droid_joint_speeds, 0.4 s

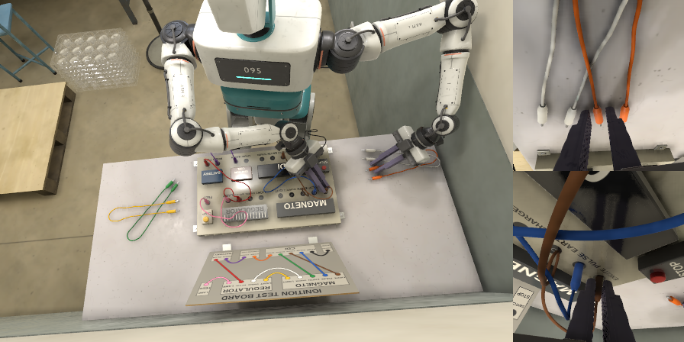R joints 84 -12 -113 102 -147 56 84, 338 250 56, 39 57 -72, -82 57 0, 10. L joints 77 119 -116 110 -49 51 79, 221 435 18, 28 -54 -79, 89 46 0, 21. Torso joints 338. Base. Camera 666 150 1017, -34 -14 -93, -16 98 -9

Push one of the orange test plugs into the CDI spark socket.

[0.00, 0.00, 0.00, 0.00, 0.00, 0.00, 0.00, 1.00, 0.00, 0.01, 0.00, 0.00, 0.00, 0.00, -0.01, 1.00, 0.000, 0.000, 0.000, 0.000]
